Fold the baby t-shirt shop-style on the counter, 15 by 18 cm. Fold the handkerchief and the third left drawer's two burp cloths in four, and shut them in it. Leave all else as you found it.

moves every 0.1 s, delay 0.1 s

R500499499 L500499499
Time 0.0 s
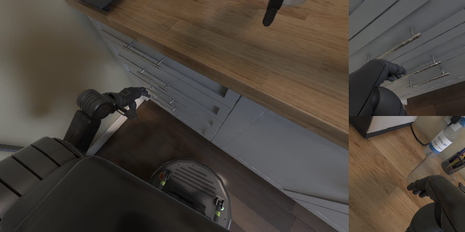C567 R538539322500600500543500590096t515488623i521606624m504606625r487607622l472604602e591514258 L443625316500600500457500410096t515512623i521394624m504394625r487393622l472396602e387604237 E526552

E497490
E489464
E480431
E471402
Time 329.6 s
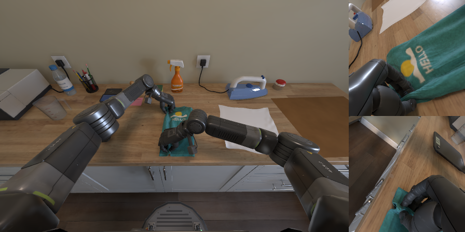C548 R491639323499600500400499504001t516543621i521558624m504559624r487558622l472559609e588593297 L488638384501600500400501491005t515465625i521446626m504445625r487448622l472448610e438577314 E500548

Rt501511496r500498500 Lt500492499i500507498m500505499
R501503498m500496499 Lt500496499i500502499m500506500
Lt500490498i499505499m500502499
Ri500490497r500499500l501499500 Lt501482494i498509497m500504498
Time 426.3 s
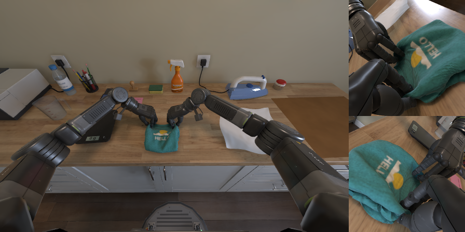C548 R497637357493600500400493500000t517537625i526550626m505550626r487547622l472549609e578588304 L465637358507600500400507500000t515463626i523448626m504448626r488453621l472451610e400590294 E500548

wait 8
R501495499501500500500 L500495499501500501500
R501491499502500500500 L500491498502500501500
R502486499503500500500 L500486497504500500500
R502483499504500500500 L500482497504500500500
R502479498505500501500 L499479496505500500500
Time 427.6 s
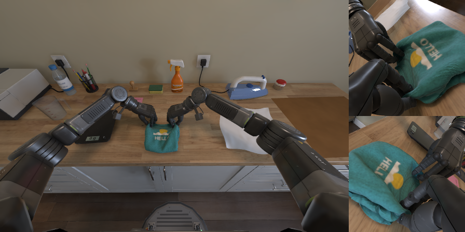C548 R497633357493600502400493500000t517537625i526550626m505550626r487547622l472549609e580586304 L465633357507600503400507500000t515463626i523448626m504448626r488453621l472451610e397589294 E500548

R503477498506500501500 L498477496505501499500
R504477497507500502500 L498478495506501498500
R505478496507499503500 L497478494507501497500
R505479494507499504500 L496479493507501496500
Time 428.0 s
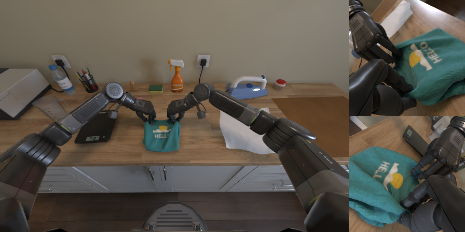C548 R498625356491599511400491500000t517537625i526550626m505550626r487547622l472549609e585584303 L465625356509599511400509501000t516463626i523448626m504448626r488453621l472451610e393587291 E500548

R506480493507499504500 L495480493507501496500
R506482492506499504500 L495482493507500496500
R506484492506499504500 L495484493506500496500
R505488494505500503500 L495488494504501497500t502472489
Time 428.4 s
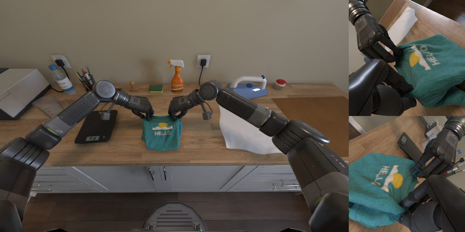C548 R499617354485597520401485497000t517538625i527551626m505551627r487547622l472549609e591583300 L463617354515597521401514503000t516463626i523448626m504448626r488453621l472451610e387587287 E500548

R505492495503500502500 L496491496503501498500
R504496497 L497495498
hold
hold
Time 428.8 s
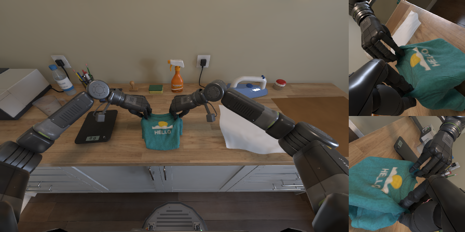C548 R500614353482595524402482497000t517539625i527552626m505551627r487547622l472549609e593583299 L463614353518595524402517505000t516462626i523447626m504448626r488453621l472451610e386586285 E500548

hold
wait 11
R503498498501499501500 L498499497501501499500
R503496496502498504500 L498497495502501496500
R504495493503497508500 L498495493503502492500e492502489
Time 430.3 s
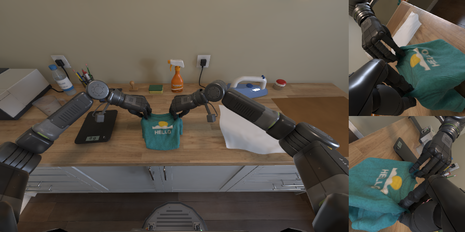C548 R500613352479595525402480495000t517539625i527552626m505551627r487547622l472549609e594584298 L463613352521595525402520506000t516462626i523447626m504447626r488453621l472451610e385587284 E500548

R504494490504496510500 L497493491504503489500
R504493489505495512500e514510484 L497493489505504487500
R504493489505495514500 L497493488505505486500
R505494489504495515500 L497494489505505485500
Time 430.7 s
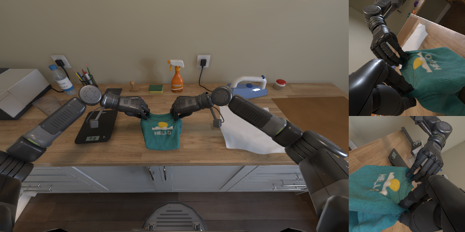C548 R500610349463588529407465488000t517539625i527552626m505551627r487547622l472549609e599588292 L463611349538588529407536512000t516462626i523447626m504447626r488453621l472451610e382590278 E500548

R505495489504494515500 L497495489504506485500
R504495490504494515500 L497495490504506485500
R504496491504494515500 L497495491504506485500
R504496492504494515500 L497496492504506486500
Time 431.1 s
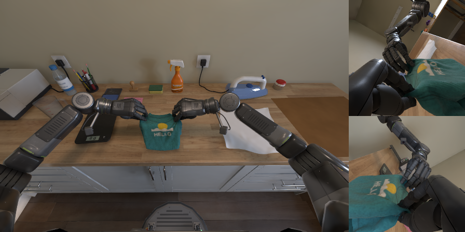C548 R500608345443577530418447478000t517539625i527552626m505551627r487547622l472549609e601596285 L462608345557576530418553522000t516462626i523447626m504447626r488453621l472451610e381595272 E500548

R504497493503495513500 L497497493503505487500
R503498495503496510500 L498498494502504490500
R502499496502497508500 L498499495502503493500
R502499497 L499499497501502496500
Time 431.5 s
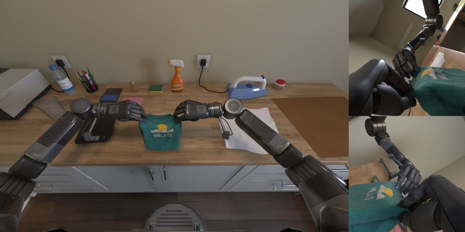C548 R500607343431566529428437472000t517539625i527552626m505551627r487547622l472549609e599603281 L462607343569566529428563528000t516462626i523447626m504447626r488453621l472451610e383600269 E500548

hold
hold
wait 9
R501495499 L500495499501500500500
R501490499501499500500 L500490499
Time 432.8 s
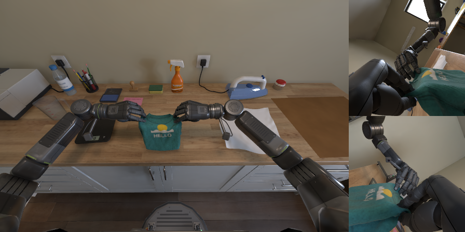C548 R501607343430565529429436471000t517539625i527552626m505551627r487547622l472549609e599603280 L462607343570565529429564529000t516462626i523447626m504447626r488453621l472451610e384600269 E500548

R501483498503499500500 L500483498502500500500
R500479498503500500500e505490505 L500478497503500500500e494491502
R500474497504500500500e507488506 L500474497504500500500e493490502
R500472496504500500500 L501471496505500500500e494490502
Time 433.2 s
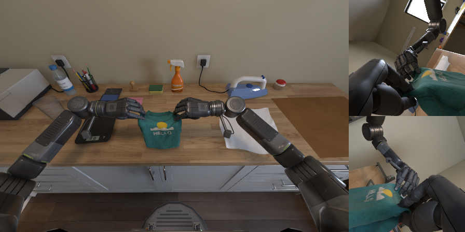C548 R500600343430564531429437469000t517539625i527552626m505551627r487547622l472549609e600600282 L462600343570564531429563531000t516462626i523447626m504447626r488453621l472451610e382597269 E500548

R500470495504500501500 L501470496504500499500e495491502
R501469495504500501500 L500470495504500499500
R501470494 L500470494504500500500
R501470493503500500500 L500470493503500500500
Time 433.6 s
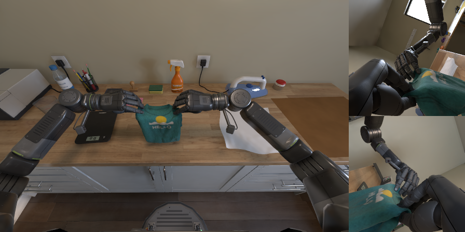C548 R500591342429562534429438466000t517539625i527552626m505551627r487547622l472549609e602597283 L462591342571562534429562534000t516462626i523447626m504447626r488453621l472451610e380595270 E500548

R501471492 L500471492502500500500
R501471491502500500500 L500470491
R501471490 L500471489501501500500
R501471489502499500500 L500471488502501500500
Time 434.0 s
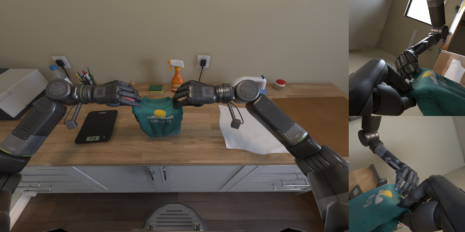C548 R500578339430561536429440464000t517539625i527552626m505551627r487547622l472549609e604591286 L462578339570561536429561536000t516462626i523447626m504447626r488453621l472451610e378590271 E500548

R501472487e507485505 L500472487e492487499
R501472486e507484504 L500473487e491486499
R501475487e507486503 L500475487
R501477488 L500477487
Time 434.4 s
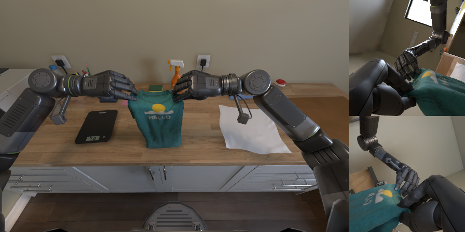C548 R500567334429561537429440463000t517539625i527552626m505551627r487547622l472549609e607585288 L462567334571560537429560538000t516462626i523447626m504447626r488453621l472451610e375585271 E500548

R501482489 L500482489
R501487491 L500488492
R501493495 L500493495
hold
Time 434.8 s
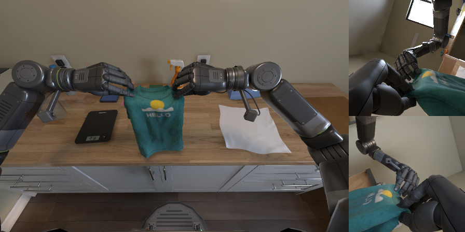C548 R500561330429561537429440463000t517539625i527552626m505551627r487547622l472549609e608582288 L462561330571560537429560538000t516462626i523447626m504447626r488453621l472451610e373583270 E500548

hold
hold
hold
hold
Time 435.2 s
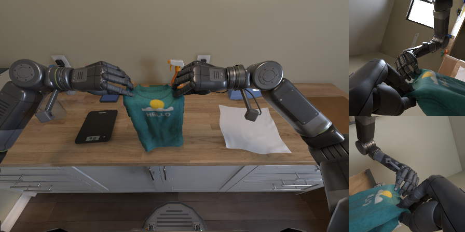C548 R500561330429560537429440463000t517539625i527552626m505551627r487547622l472549609e608582288 L462561330571560537429560538000t516462626i523447626m504447626r488453621l472451610e373583270 E500548

hold
hold
hold
hold
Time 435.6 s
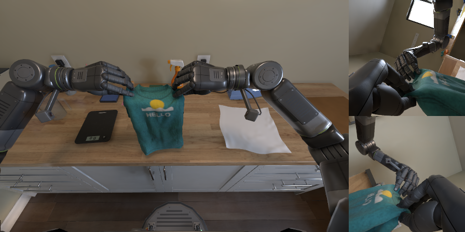C548 R500561330429560537429440463000t517539625i527552626m505551627r487547622l472549609e608582288 L462561330571560537429560538000t516462626i523447626m504447626r488453621l472451610e373583270 E500548

hold
hold
hold
hold
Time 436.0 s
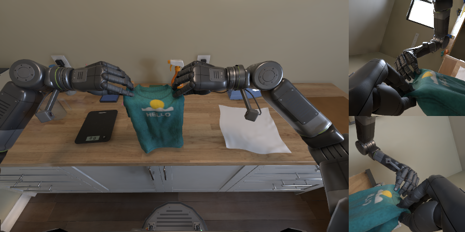C548 R500561330429560537429440463000t517539625i527552626m505551627r487547622l472549609e608582288 L462561330571560537429560538000t516462626i523447626m504447626r488453621l472451610e373583270 E500548

hold
hold
hold
hold
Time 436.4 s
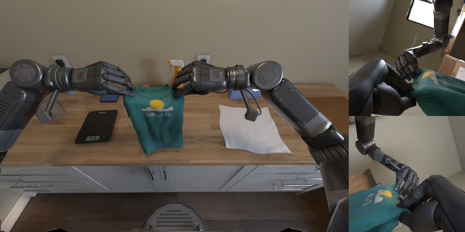C548 R500561330429560537429440463000t517539625i527552626m505551627r487547622l472549609e608582288 L462561330571560537429560538000t516462626i523447626m504447626r488453621l472451610e373583270 E500548

hold
hold
hold
hold
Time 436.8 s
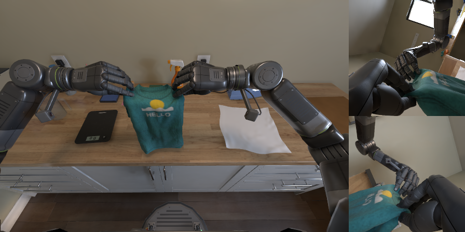C548 R500561330429560537429440463000t517539625i527552626m505551627r487547622l472549609e608582288 L462561330571560537429560538000t516462626i523447626m504447626r488453621l472451610e373583270 E500548

hold
hold
hold
hold
R501503496501500500500 L501503497501500500500
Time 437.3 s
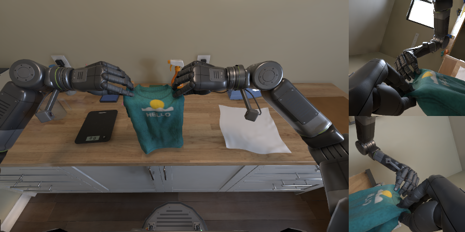C548 R500561330429560537429440463000t517539625i527552626m505551627r487547622l472549609e608582288 L462561330571560537429560538000t516462626i523447626m504447626r488453621l472451610e373583270 E500548

R501508495501501501500 L501508496
R502515497 L501515498
R501519502 L500519502
R501521511 L500521511
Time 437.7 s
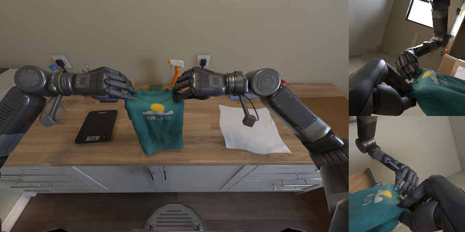C548 R500566330429559538429440463000t517539625i527552626m505551627r487547622l472549609e608585286 L462566330571560538430560538000t516462626i523447626m504447626r488453621l472451610e374585268 E500548

R501520519 L500520519500499500500
R501520522499501498500 L500520523499499501500
R500521522499501497500e493503505 L500520522498499503500e507503510
R500522521498502496500 L501521521498498504500
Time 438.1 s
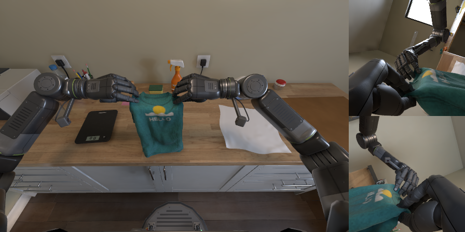C548 R500575338430561538428441464000t517539625i527552626m505551627r487547622l472549609e605589287 L462575339570561537428560537000t516462626i523447626m504447626r488453621l472451610e377589271 E500548

R501521520498502496500 L501521520498498504500
R501521520498502496500 L501521520498498504500
R500521521498502497500 L500520520498498504500
R500521521498502497500 L501521521498498504500
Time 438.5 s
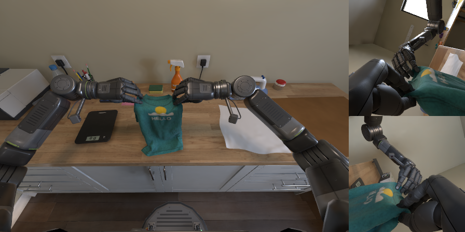C548 R500583346434565538425443467000t517539625i527552626m505551627r487547622l472549609e602590288 L463583346566565537425557533000t516462626i523447626m504447626r488453621l472451610e380590275 E500548

R500521521498502496500 L501521521498497504500
R500521520498502496500 L501521520497498504500
R501521520498502496500 L500520520498498503500
R501521520498502496500 L501521520498498504500
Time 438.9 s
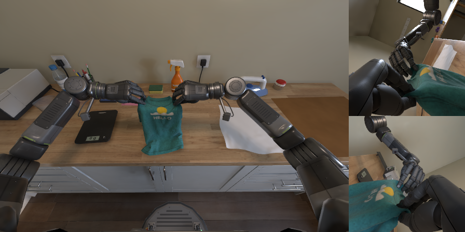C548 R500594356439570537421446471000t517539625i527552626m505551627r487547622l472549609e596592292 L463594356561570536421554529000t516462626i523447626m504447626r488453621l472451610e386592281 E500548

R500521521497502496500 L501521520498498504500
R500521520497503496500e488498510 L501521520497498505500e511498514
R500522520497503495500e489496510 L500522520497497505500e510497514
R500521520497503494500 L501521520497497506500
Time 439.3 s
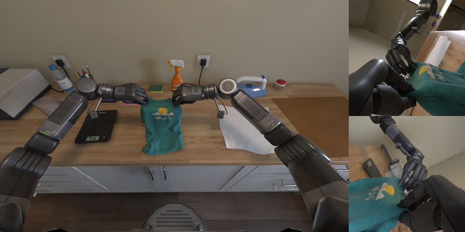C548 R500603364444575536417449477000t517539625i527552626m505551627r487547622l472549609e591592295 L463603365556575535417551524000t516462626i523447626m504447626r488453621l472451610e391592286 E500548

R500521520497502494500 L501521520497497506500
R500521520497502494500 L501520520497497506500
R500521520497503494500 L501521520497497506500
R500522519497503494500 L501522519497498506500
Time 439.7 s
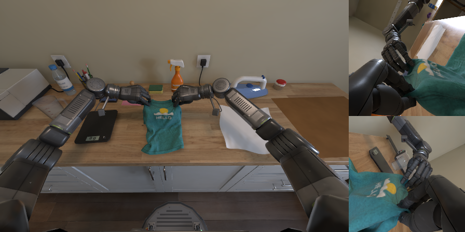C548 R499611372450580534413454481000t517539625i527552626m505551627r487547622l472549609e586591299 L463611372549580534413545519000t516462626i523447626m504447626r488453621l472451610e395592290 E500548

R500522520497503494500 L502522519497498506500
R500522520497502494500 L502521520497497506500
R499522519497503493500 L501521520497497507500
R499522519497503492500 L501522519497497508500
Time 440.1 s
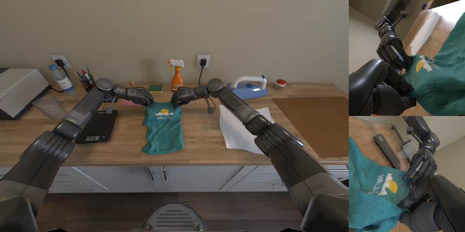C548 R499621380458585531409461486000t517539625i527552626m505551627r487547622l472549609e578590303 L464621380542585531409539514000t516462626i523447626m504447626r488453621l472451610e403590297 E500548

R499521519497503491500 L502522519497497509500
R500520519497503491500 L502520518497497509500
R499518516497503491500 L502517516497497509500
R500514512498502493500 L501513512498498507500
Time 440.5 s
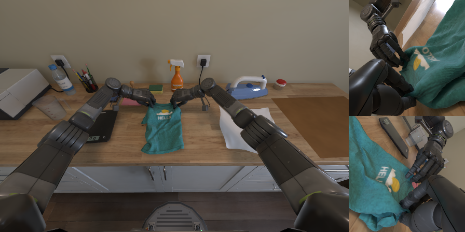C548 R499631389471592528404472492000t517539625i527552626m505551627r487547622l472549609e564585309 L464631389529591528404528509000t516462626i523447626m504447626r488453621l472451610e415586305 E500548

R500509508499501495500 L501509508499498505500
R501504503 L500504503499499503500
R501500500
L500498499
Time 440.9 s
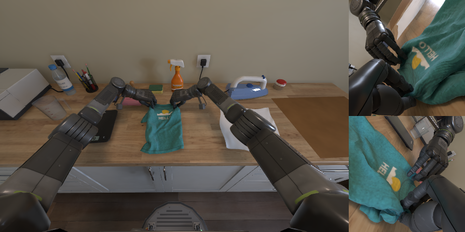C548 R499634391475593527403476493000t517539625i527551626m505551627r487547622l472549609e558582311 L464634391525593527403524507000t516462626i523447626m504447626r488453621l472451610e421583308 E500548

hold
hold
hold
Rt500520492i493488495m500494496r500502500l500502500
Rt499506496i495498498m499505498r500510501l498508501
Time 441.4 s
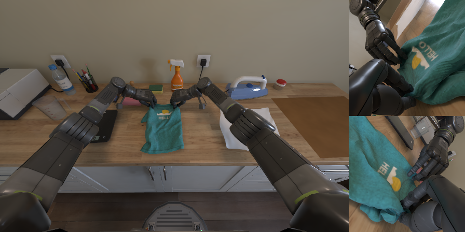C548 R499634391475593527403476493000t516539625i526552626m504551626r487548622l472550609e557582311 L464634392524593527403523507000t516462626i523447626m504447626r488453621l472451610e421583308 E500548

Rt499490499i497512500m499516499r500522502l499518501
Rt501484500i499514499m500515499r499522501l499520500
Rt501482500i498515497m501516499r501513499l502515499
Rt500490501i498513499m500508500r501505498l501508499
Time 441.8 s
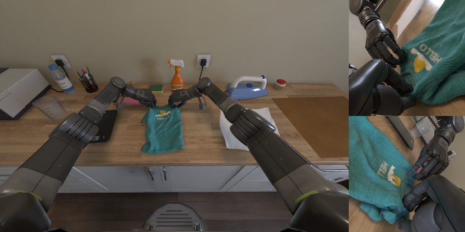C548 R499634391475593527403476493026t515525624i522565625m504568625r487570623l471570610e558582311 L463634392524593527403523507000t516462626i523448626m504447626r488453621l472451610e421583308 E500548

Rt500497500i499506500m500503500l501503499
hold
hold
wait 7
R501496498
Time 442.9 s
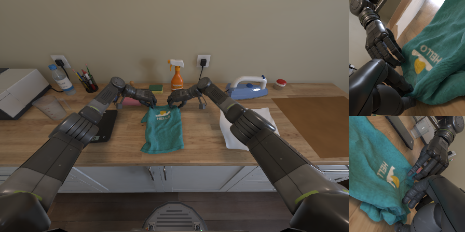C548 R499634391475593527403476493034t515522624i521571625m504571625r488571621l472573609e558582311 L464634391524593527403523507000t516462626i523448626m504447626r488453621l472451610e421583308 E500548

R502493497
R504488497
R505484496
R506481496499501499500
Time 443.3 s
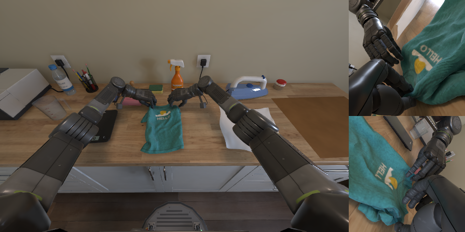C548 R500631391475593527403476493034t515522624i521571625m504571625r488571621l472573609e560582311 L464634391524593527403523507000t516462626i523448626m504447626r488453621l472451610e421583308 E500548

R506481495496501499500
R505482495494501498500
R504483495493501497500e500484505
R504485494492502497500
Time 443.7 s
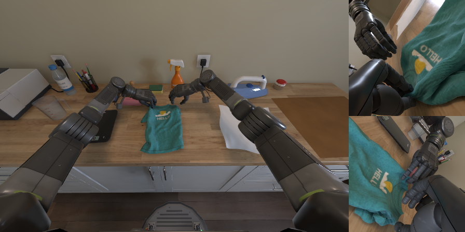C548 R502623389478595521402479496034t515522624i521571625m504571625r488571621l472573609e564578312 L464634392524593527403523507000t516462626i523448626m504447626r488453621l472451610e421583308 E500548

R505487494492502497500
R504488493491501497500
R503488493492501497500
R502491493492501497500
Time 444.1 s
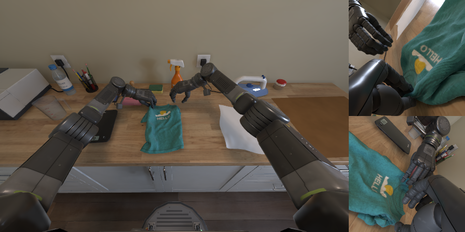C548 R504619387483598510402483500034t515522624i521571625m504571625r488571621l472573609e563573313 L464634391524593527403523507000t516462626i523448626m504447626r488453621l472451610e421583308 E500548

R502494493493502497500
R502496494494501498500
R502497494495501499500
hold
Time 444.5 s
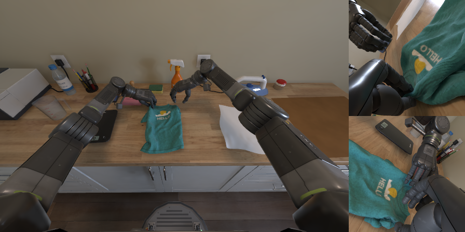C548 R504618385486599502401486504034t515522624i521571625m504571625r488571621l472573609e561571314 L464634391524593527403523507000t516462626i523448626m504447626r488453621l472451610e421583308 E500548

hold
R500499498500500499500
hold
R500498498500500500500
